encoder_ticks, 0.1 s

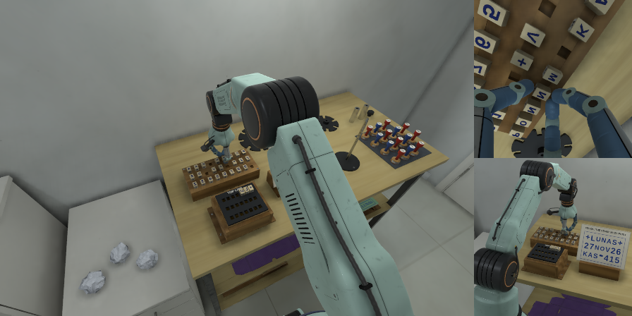R joints 2 47 69 0 51 -3, 633 -20 74, 9 0 -100, 100 1 9, 18, tips 0 -35 147, 7 3 146, -7 3 146. Torso joints 275. Base. Camera 46 178 705, 63 -28 -73, -41 -91 0
2068,2581,2836,2051,2623,2019,18,0,-35,147,7,3,146,-7,3,146,275,0,0,2048

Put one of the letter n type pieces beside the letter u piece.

2068,2579,2840,2051,2620,2019,2,0,-30,147,3,2,147,-3,2,147,275,0,0,2048
